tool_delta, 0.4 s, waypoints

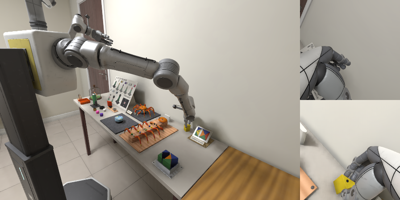R 279 520 906, 0 100 0, 52 0 86, 25, tips 15 30 134, 26 71 136, 7 71 135, -11 43 71. L -323 -63 1222, 96 29 -3, 6 -31 -95, 104, tips 9 10 133, 25 -112 135, 6 -113 135, -11 -113 131. Base. Camera 570, 1 35 94, 100 -2 0

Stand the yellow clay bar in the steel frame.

R500500502500500499481t500505499i499495499m500496499r500500499 L500500500500500500500t500500500 B500500500
